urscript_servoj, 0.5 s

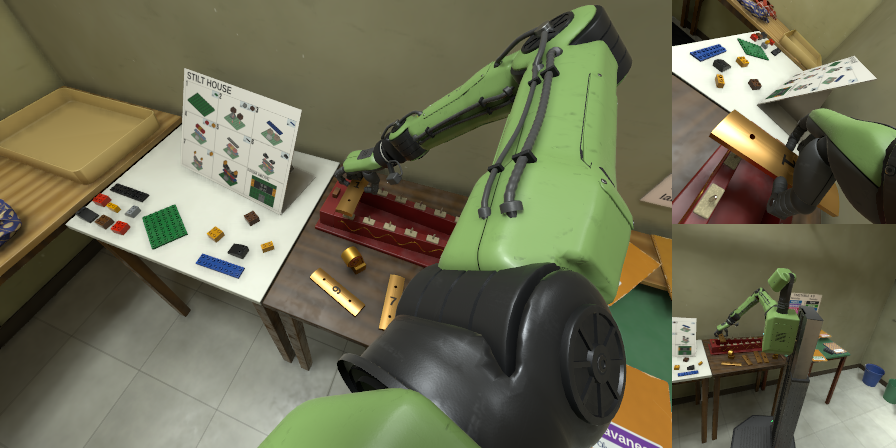R joints -51 106 91 7 87, 449 -492 123, 4 -9 -99, 94 33 1, 23, tips 17 21 107, 19 73 109, 6 45 63, -10 43 56. Torso joints 695. Base. Head -46 53. Camera 104 -55 702, 42 -43 -80, -72 -70 0
servoj([-0.8819, 1.8462, 1.5825, 0.1190, 1.5201])
rq_move(193)
set_thumb([0.017, 0.021, 0.107])
set_index([0.019, 0.073, 0.109])
set_middle([0.006, 0.045, 0.063])
set_ring([-0.010, 0.043, 0.056])
set_torso([0.695])
set_base([0.000, 0.000, 0.0000])
set_head([-0.8008, 0.9206])

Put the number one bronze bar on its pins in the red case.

servoj([-0.8903, 1.8532, 1.5736, 0.1121, 1.5369])
rq_move(233)
set_thumb([0.018, 0.042, 0.098])
set_index([0.020, 0.053, 0.098])
set_ring([-0.010, 0.042, 0.056])
set_base([0.000, 0.000, -0.0007])
